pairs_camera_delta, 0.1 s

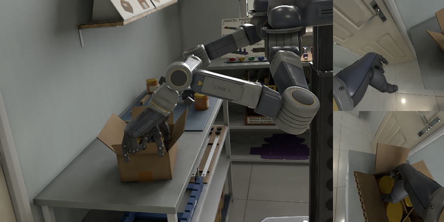R -31 131 1363, 9 93 35, -80 28 -53, 38, tips 13 10 124, 13 82 125, 6 45 63, -10 43 56, -22 41 51. L -62 118 1072, 10 94 34, 99 -14 9, 51, tips 15 -2 125, 15 -92 126, 6 -44 74, -10 -40 66, -21 -39 60. Base. Camera 668, -11 -94 -33

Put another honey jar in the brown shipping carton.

R: position x=+0 y=+5 z=+1 rotation rx=+0.0 ry=+0.0 rz=+0.1 grip=-15 thumb thumb_x=+2 thumb_y=+36 thumb_z=-8 index index_x=+6 index_y=-37 index_z=-10 ring ring_x=+0 ring_y=+0 ring_z=+0 little little_x=+1 little_y=-1 little_z=+1 | L: position x=+0 y=+0 z=+0 grip=+1 thumb thumb_x=+0 thumb_y=+0 thumb_z=+0 index index_x=+0 index_y=+0 index_z=+0 middle middle_x=+0 middle_y=+0 middle_z=-1 ring ring_x=+0 ring_y=+0 ring_z=+0 little little_x=+1 little_y=+0 little_z=+0 | base forward=+0 left=+0 turn_left=+0.0
